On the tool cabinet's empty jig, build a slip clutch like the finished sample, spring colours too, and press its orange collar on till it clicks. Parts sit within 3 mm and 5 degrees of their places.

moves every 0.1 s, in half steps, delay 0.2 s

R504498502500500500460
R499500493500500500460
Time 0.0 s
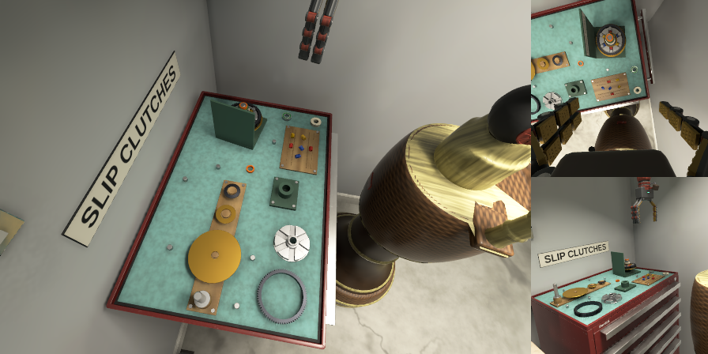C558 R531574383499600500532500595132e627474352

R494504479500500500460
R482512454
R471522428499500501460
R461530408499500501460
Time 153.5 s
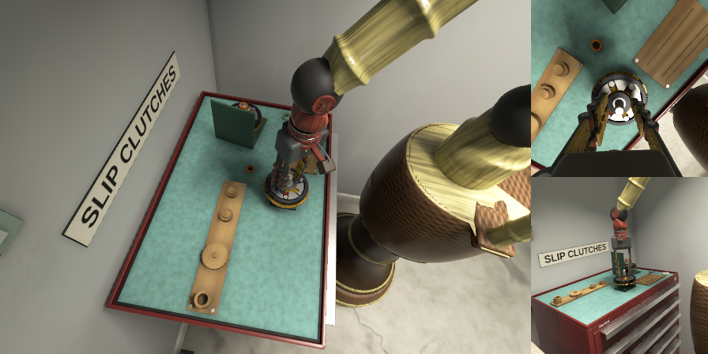C558 R523631331499600500585500552041e599488340

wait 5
R503496503
hold
hold
R504500502
hold
hold
hold
R503500500500500500512
hold
hold
hold
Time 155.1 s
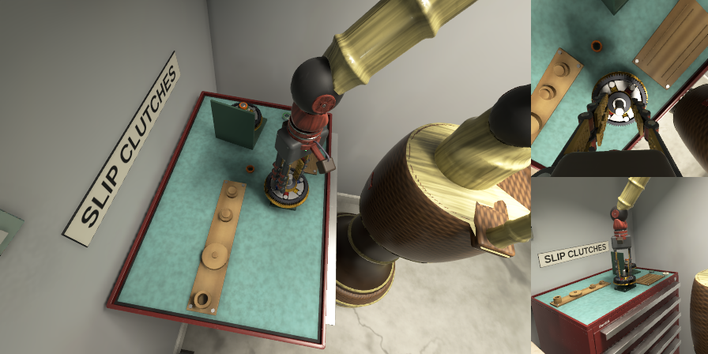C558 R523631331499600500585501552041e599488340

R504500502
hold
hold
hold
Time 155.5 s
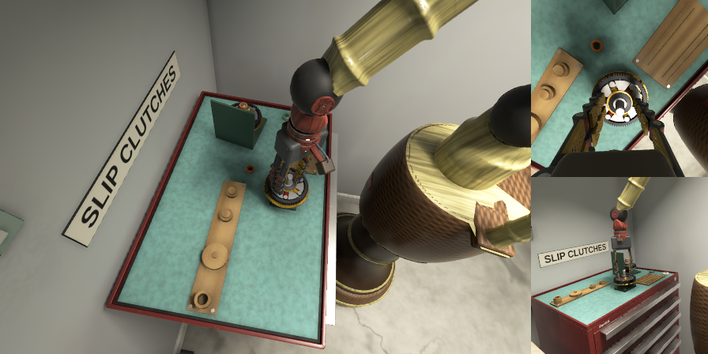C558 R523631331499600500585501552053e599489340

hold
hold
hold
R504496502
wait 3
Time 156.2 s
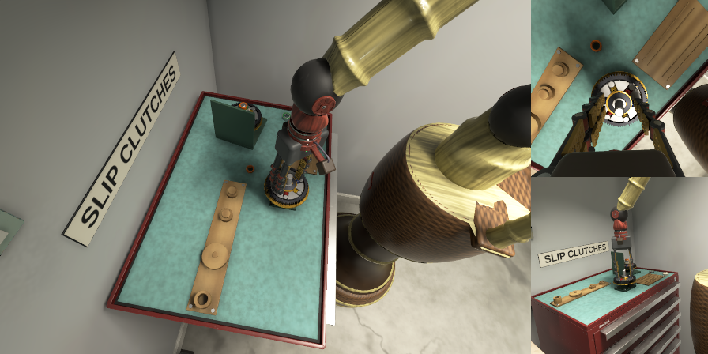C558 R523631331499600500585501552053e599488340

R503484500
R503466503
R504442504500502500500
R508430512500504500500
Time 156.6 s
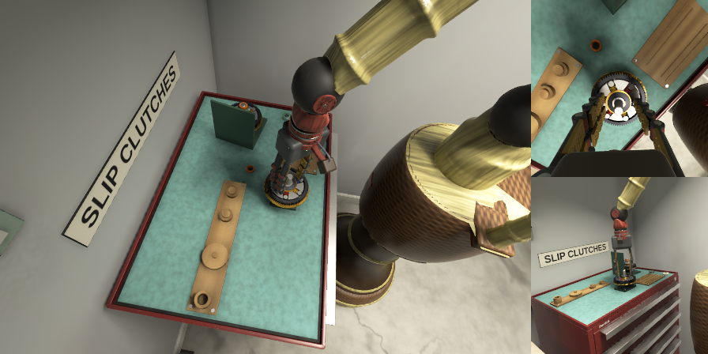C558 R523630331499600500585500552053e599488340

R517442536500506500500
R526468563500510500493
R537500586499512499500
R538518596500512500500
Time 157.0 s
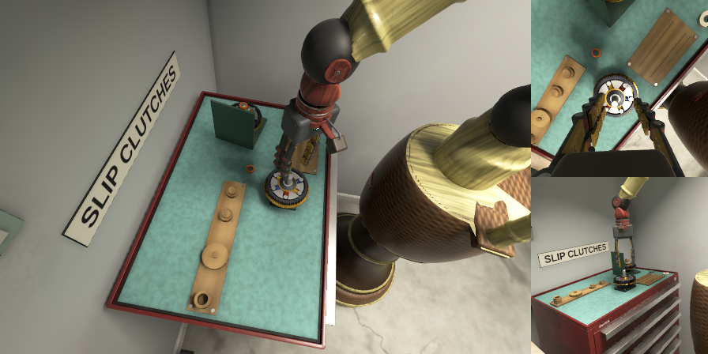C558 R525618335499600500587501550053e607484342

R542526601501512499500
R542524601503514500500
R543524599503514500500
R543524599503514500500
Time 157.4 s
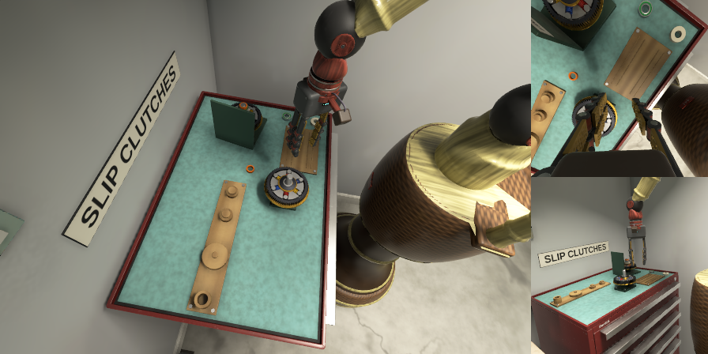C558 R533622355499600499591501542046e612483348

R542526601501514499500
R542526601501514499500
R542526601503512500500
R540526599503512500500
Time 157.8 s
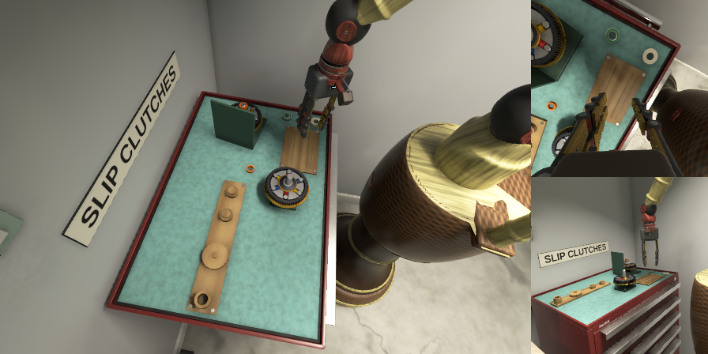C558 R541627375499600499595501532046e613483354

R538530593503512500500
R532536582503512500500
R522536553503510500500
R510530526
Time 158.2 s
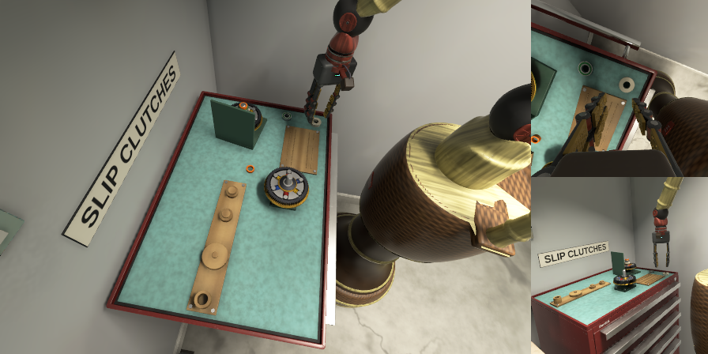C558 R549634394499600500597501523046e612485362

R504516507
hold
hold
hold
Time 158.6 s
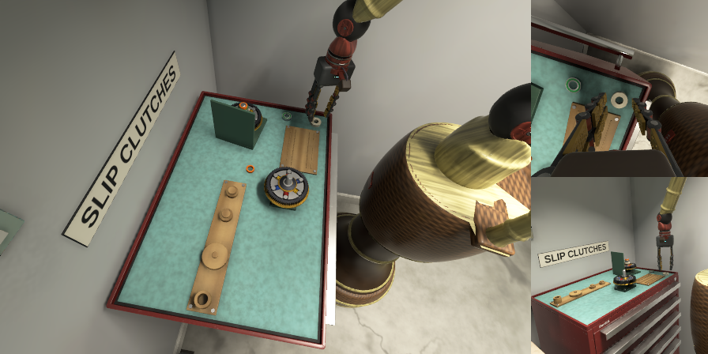C558 R551639400499600500598501520046e609488366

hold
hold
R501498499
R501498499
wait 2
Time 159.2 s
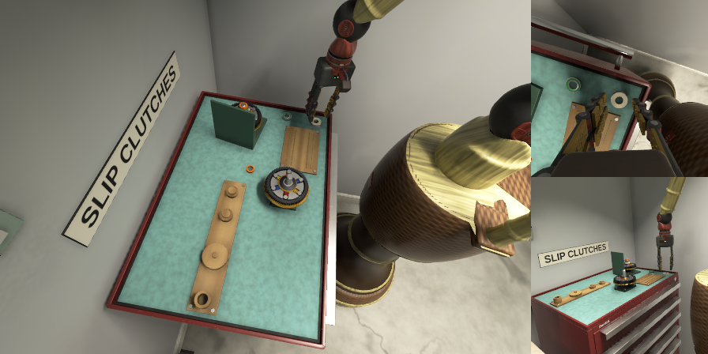C558 R551639400499600501598501520046e609488366

R503504500
R503512500
R503522500
R501526501
R501524501
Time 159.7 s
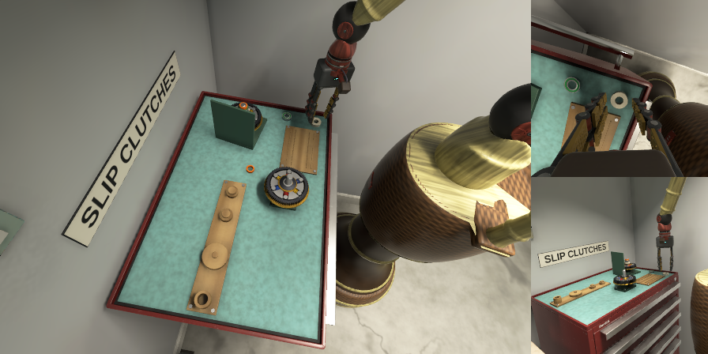C558 R551641399499600501598501520046e608489367

R503516500
R501506499
hold
hold
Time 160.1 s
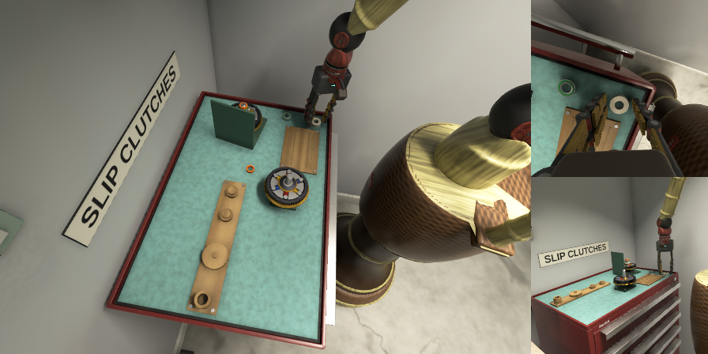C558 R551646400499600501598501520046e605491369

R503496500500500500479
hold
hold
hold
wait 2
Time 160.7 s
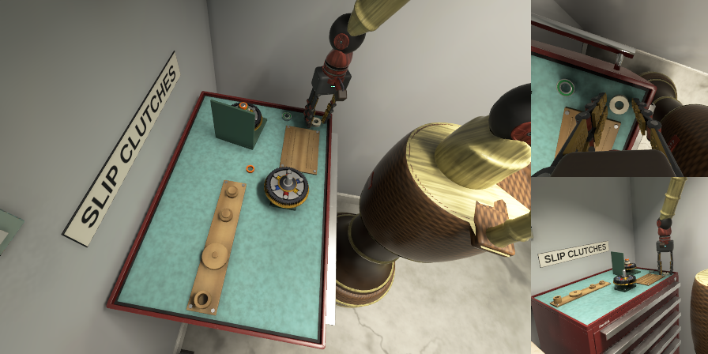C558 R551646399499600501598501520046e604491369

hold
hold
hold
hold
